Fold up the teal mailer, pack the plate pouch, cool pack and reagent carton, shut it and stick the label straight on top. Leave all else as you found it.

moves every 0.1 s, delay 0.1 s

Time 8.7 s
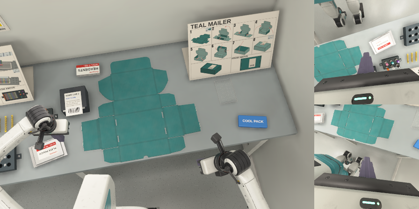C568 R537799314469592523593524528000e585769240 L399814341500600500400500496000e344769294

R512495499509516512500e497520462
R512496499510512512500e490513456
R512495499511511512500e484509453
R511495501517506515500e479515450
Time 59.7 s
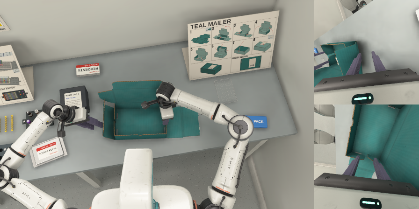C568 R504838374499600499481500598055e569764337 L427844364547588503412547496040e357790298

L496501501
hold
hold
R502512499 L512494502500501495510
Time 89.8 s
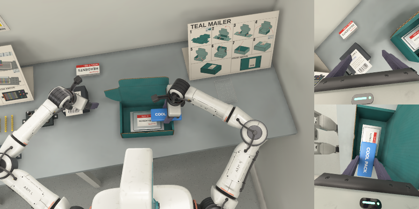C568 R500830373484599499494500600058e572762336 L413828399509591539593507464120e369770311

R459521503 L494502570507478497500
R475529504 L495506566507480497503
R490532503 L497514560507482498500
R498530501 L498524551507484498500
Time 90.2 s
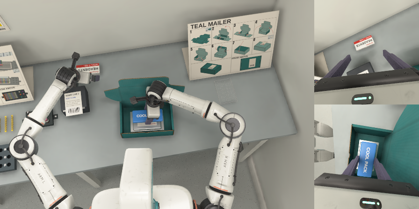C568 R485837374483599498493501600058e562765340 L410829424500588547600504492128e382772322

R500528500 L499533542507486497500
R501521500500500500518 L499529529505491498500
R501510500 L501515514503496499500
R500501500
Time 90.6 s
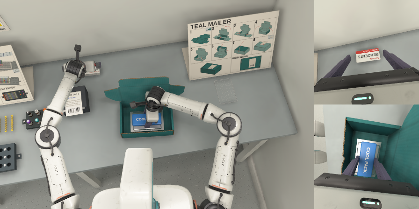C568 R484850374483599498493501600058e561771342 L408841442493585553599500512128e398782332

hold
hold
hold
R502487499
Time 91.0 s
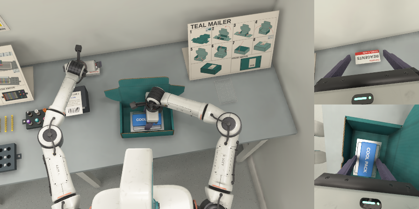C568 R484850374483599498493501600076e561771342 L409842443493584554599500513128e398782333

R506463498
R513449498500500501497
R523450498e519477487
R536461500
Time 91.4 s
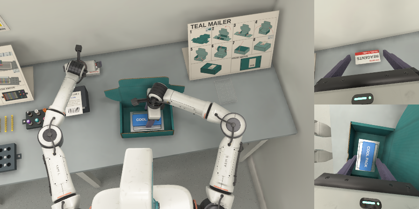C568 R487837374482598499493500600076e565765339 L409842443493584554599500513128e398782333

R547474502
R554482503499499501500
R557484503499499501497
R557484503499500501500
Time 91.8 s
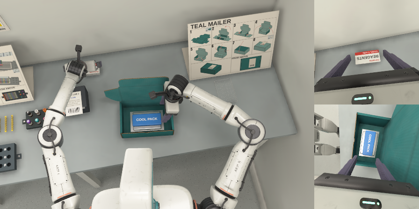C568 R506823375481598498493500600073e579761332 L409842443493584554599500513128e398782333

R556484503498500501497e529501479
R548486512
R534489529499500500497
R519494542499500500500
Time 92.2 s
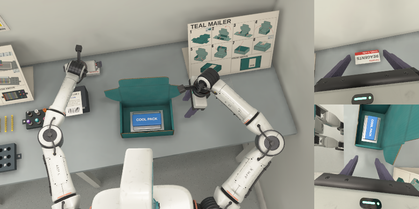C568 R530816378479598497493502600067e592762324 L409842443493584554599500513128e398782333

R506498547499500500497
R498500539
R496501525500501500497
R498501513
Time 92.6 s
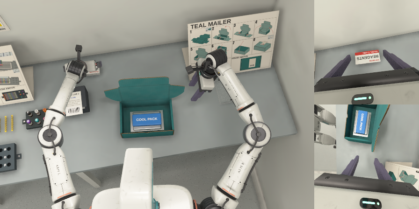C568 R534814395478597495492504600061e581764332 L409842443493584554599500513128e398782333

R499500505501500500497
hold
R499500500501500500497
hold
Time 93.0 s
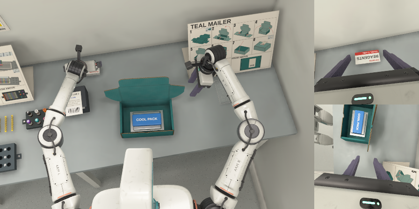C568 R534814398477597495493503600055e577764334 L409842443493584554599500513128e398782333

R500500500500500500497
hold
R500501500500500500497
hold
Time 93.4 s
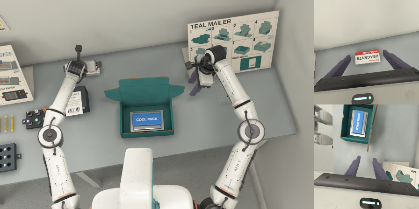C568 R534814398477597495493503600049e578764334 L409842443493584554599500513128e398782333

R500500500500500500497 L500502501
L499511502
R500500500500500500497 L499520503500501500500
L499522502
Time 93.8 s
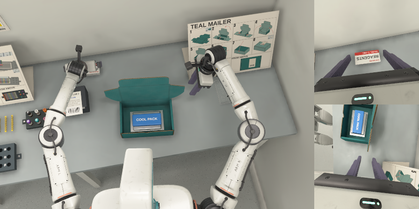C568 R534815398477597496493503600040e578764334 L409845443493584554599500513128e400785333

L500520501
L500516500
L500513500
L500507500
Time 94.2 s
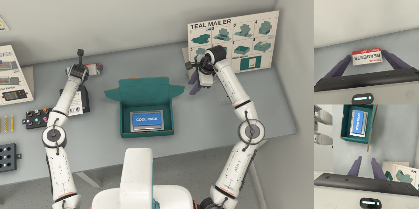C568 R534815398477597496493503600040e578764334 L409853443493584554599500512128e400789333

hold
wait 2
L500500500500500500497
hold
hold
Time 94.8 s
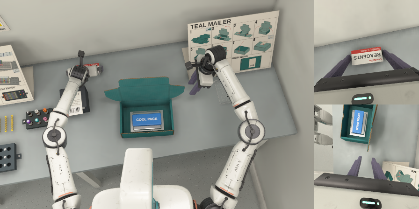C568 R534815398477597496493503600040e578764334 L409854444493584554599500512128e400789333

L500500500500500500497
hold
L500500500500500500497
hold
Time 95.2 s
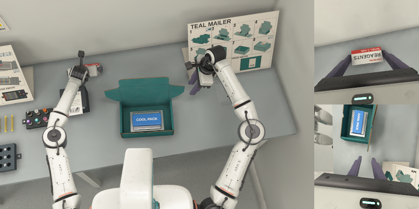C568 R534815398477597496493503600040e578764334 L409854444493584554599500512119e400789333

L500500500500500500497
hold
L500500500500500500497
hold
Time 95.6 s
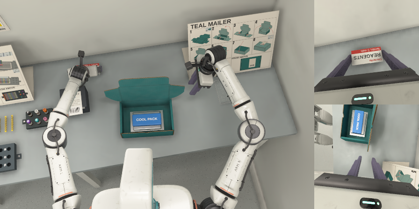C568 R534815398477597496493503600040e578764334 L409854444493584554599500512114e400789333

hold
L500497500500500500497
L500491500
L500475497
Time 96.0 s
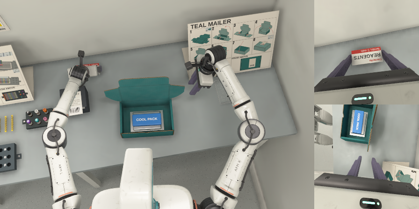C568 R534815399477597496493503600040e578764334 L409853443493584554599500512114e400789333

L501454492
L502445482e478463488
L504448470
L504464458
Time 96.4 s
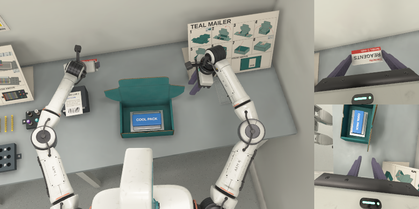C568 R534815398477597495493503600040e578764334 L410834438493584554599500512113e394778330

L505483449499501500500
L505495443
L506499439
L507501436
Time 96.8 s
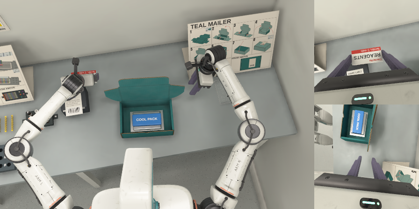C568 R534815399477597495493503600040e578764334 L412826415493583555599500511113e377769318

L507502436499501500500e471496466
L506502436e475499468
L507501436e477501469
L514501441499501499500e486499477
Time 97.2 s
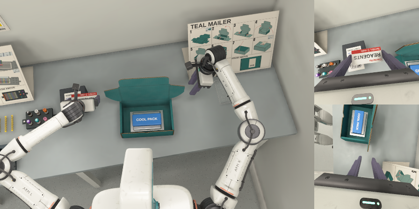C568 R534815398477597495493503600040e578764334 L416826384494583555599500511113e361767299

R500500500 L530502452
L546503468498501500500
L557502488
L562503501499501500500e547481545
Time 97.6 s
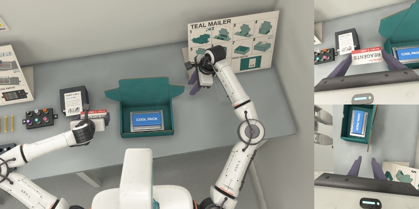C568 R534814398477597496493503600040e578764334 L430827370495584555600500509113e363765300

L564502505e553483543
L564502505500501500500e556488538
L564502506e557491532
L562502506500502499500
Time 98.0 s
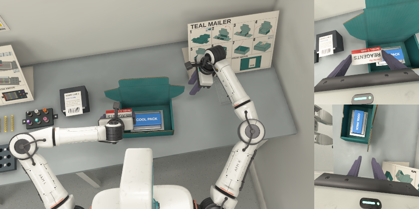C568 R534815398478597496493503600040e578764334 L458828372495584554600501509113e386758319

L556501505
L546501504
L530500503
L515500502
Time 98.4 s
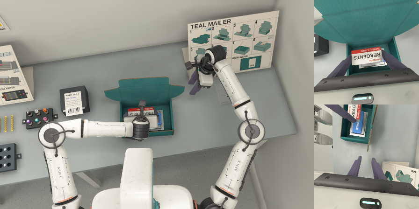C568 R534815399477597496493503600040e578764334 L480829375496584554600500508113e408757329

L505500501
hold
L500499500
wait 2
L502519502
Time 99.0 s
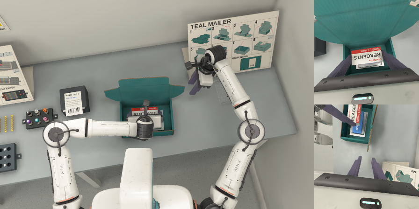C568 R534815398477597496493503600040e578764334 L483829375496584554600500507113e412757330

L504537503
L503540502e510517508
L502531501500500500514
L500517500
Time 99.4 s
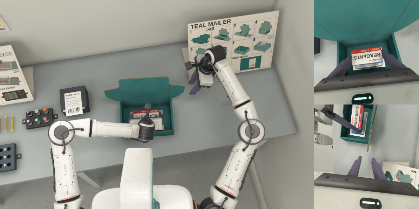C568 R534815399477597495493503600040e578764334 L484841376496584554600500507113e414763332

hold
hold
L500495499
L498474496
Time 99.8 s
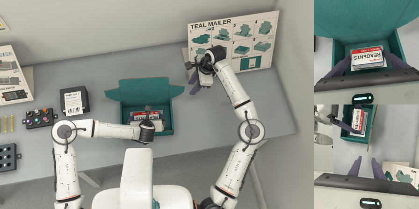C568 R534815398477597496493503600040e578764334 L484845376496584554600500507127e415765333

L493454493500502501497
L478453491497511503500
L462464492493521505500
L449475494491529506500
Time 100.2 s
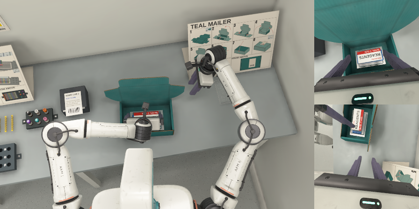C568 R534815398477597496493503600040e578764334 L477828373500585552600503496127e400757326

L443483494490533508500
L441486494490534508497
L442487495490535509500e454512469
L442487496490535509497
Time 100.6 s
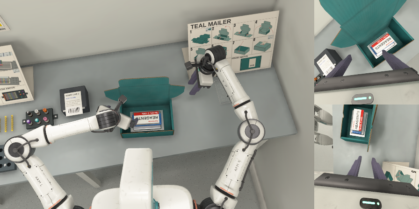C568 R534815398477597496493503600040e578764334 L452820370513592536585509448121e374762312

L446487500490535508500
L462491517491536505497
L478496535493536503500
L491499543494532501497
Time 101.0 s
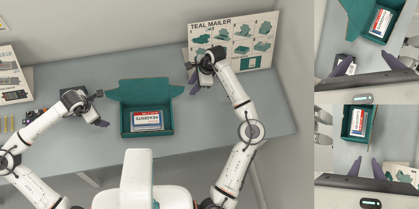C568 R533814398477597496493503600040e578764334 L434815372518597517551506414115e369766309

L498500543496527500500
L500500533498520500497
L501501521499513500500
L501501510500506500497
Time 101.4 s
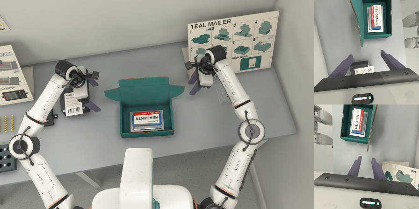C568 R534815399477597496493503600040e578764334 L431814388523597501513498401109e383767322

hold
L500500501501500501497
hold
L501500501500500500497
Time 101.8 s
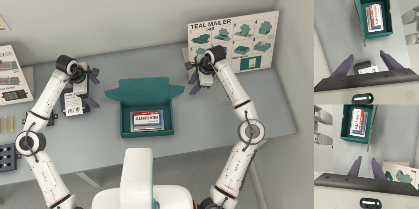C568 R534814398477597496493503600040e578764334 L431815391523597500507498400103e387768324

hold
L500500500500500500497
hold
L500500500500500500497
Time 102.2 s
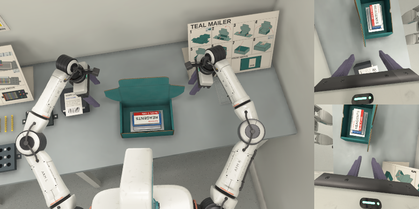C568 R534815398477597496493503600040e578764334 L431815391523597500507498400097e387768324

hold
L500500500500500500497
hold
L500500500500500500497
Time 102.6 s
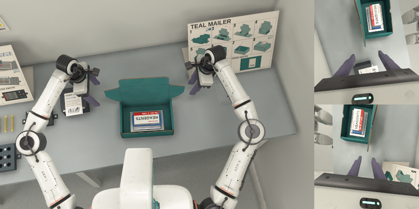C568 R534815398477597496493503600040e578764334 L431814391523597500507498400091e387768324

hold
L500500500500500500497
hold
L500500500500500500497
